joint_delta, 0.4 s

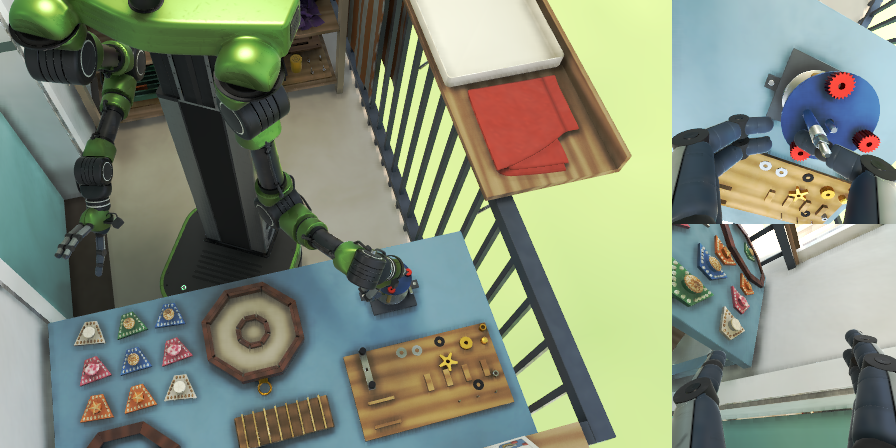R joints -10 -45 138 7 -49 12, 391 -169 153, 99 7 -14, 16 -26 95, 126, tips 0 -75 146, 12 74 147, -12 74 147. L joints 58 3 116 -41 -106 -116, 226 585 102, 0 -1 -100, -74 67 -1, 20, tips 0 19 129, 12 -19 131, -12 -19 131. Torso joints 683. Base. Camera 851 585 1674, -44 -9 -89, -27 96 3

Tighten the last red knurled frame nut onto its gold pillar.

R502501499502499498500t500500500i500500500m500500500 L490541450497502512491t500502501i500500500m500500500 B500500500
